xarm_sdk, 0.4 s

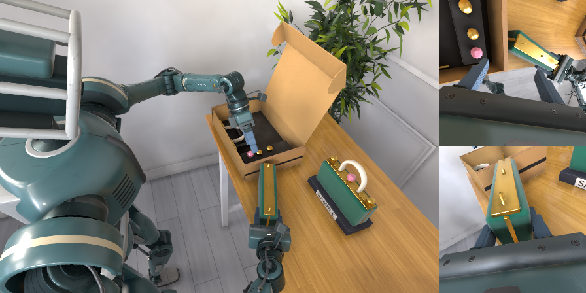R 492 -68 57, 31 90 -30, 95 -32 0, 52. L 492 130 163, 22 -49 -85, -9 -87 48, 82. Base. Camera 285 -415 777, 12 67 -73, 98 -21 -2
right.set_servo_cartesian([492.5, -67.7, 56.6, -179.6, -72.3, 70.8])
right.set_gripper_position(400)
left.set_servo_cartesian([492.2, 129.6, 163.1, 150.4, -13.3, 1.8])
left.set_gripper_position(634)
base.move(0.0, 0.0, 0.0)

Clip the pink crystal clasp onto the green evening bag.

right.set_servo_cartesian([492.2, -67.6, 56.7, -179.6, -72.2, 70.7])
right.set_gripper_position(324)
left.set_servo_cartesian([496.8, 148.0, 139.8, 164.4, -9.0, -9.4])
left.set_gripper_position(459)
base.move(-0.1, 0.0, 0.0)
